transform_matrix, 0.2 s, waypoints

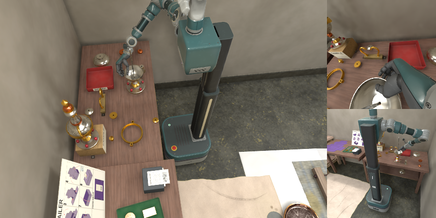R 427 -225 869, -13 73 -67, 95 -11 -30, 23, tips 15 27 124, 21 66 125, 4 65 125, -12 65 122, -28 65 109. Base. Camera 345 866 2165, -9 -51 -86, -99 17 0
matrix: 0.288 0.949 -0.130 0.427 0.677 -0.106 0.728 -0.225 0.677 -0.297 -0.673 0.869; gripper: 0.023; thumb: 0.015 0.027 0.124; index: 0.021 0.066 0.125; middle: 0.004 0.065 0.125; ring: -0.012 0.065 0.122; little: -0.028 0.065 0.109
base: 0.000 0.000 0.000

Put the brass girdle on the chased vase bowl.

gripper: 0.024; index: 0.021 0.067 0.126; middle: 0.004 0.066 0.126; ring: -0.012 0.067 0.122; little: -0.028 0.069 0.109
